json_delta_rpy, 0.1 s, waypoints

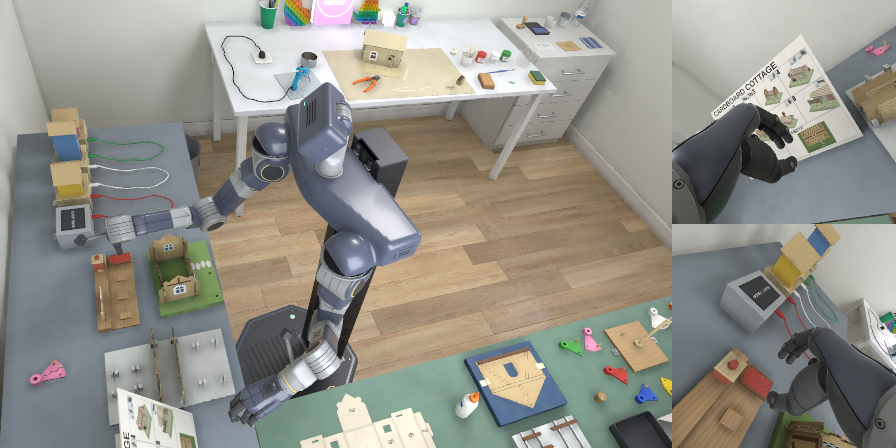R 518 -333 843, -2 -5 -100, -1 -100 5, 50, tips 15 14 124, 24 79 125, 6 79 126, -10 40 66, -21 40 60. L 380 341 931, 34 0 -94, -94 0 -34, 18, tips 15 -30 125, 23 -63 125, 6 -63 126, -9 -40 65, -22 -39 60. Base. Camera 587 752 2147, -43 -52 -74, -86 47 17

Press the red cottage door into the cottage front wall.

{"right": {"position": {"x": -0.5, "y": -1.4, "z": -8.9}, "rotation": {"roll": 1.4, "pitch": 6.1, "yaw": -3.5}, "thumb": {"thumb_x": 0.1, "thumb_y": -0.4, "thumb_z": 0.0}, "index": {"index_x": 0.0, "index_y": 0.2, "index_z": 0.0}, "middle": {"middle_x": 0.0, "middle_y": 0.2, "middle_z": 0.0}, "ring": {"ring_x": 0.0, "ring_y": -0.1, "ring_z": 0.0}, "little": {"little_x": 0.4, "little_y": 0.0, "little_z": -1.4}}, "left": {"position": {"x": -0.1, "y": -0.5, "z": 0.1}, "rotation": {"roll": -0.2, "pitch": -0.2, "yaw": 0.3}, "thumb": {"thumb_x": 0.2, "thumb_y": 0.2, "thumb_z": -0.9}, "index": {"index_x": 0.4, "index_y": 1.0, "index_z": -0.3}, "middle": {"middle_x": 0.0, "middle_y": -0.2, "middle_z": -0.6}, "ring": {"ring_x": 0.0, "ring_y": 0.0, "ring_z": 0.1}, "little": {"little_x": 0.8, "little_y": -0.6, "little_z": 0.1}}, "base": {"forward": 0.0, "left": 0.3, "turn_left": 0.0}}
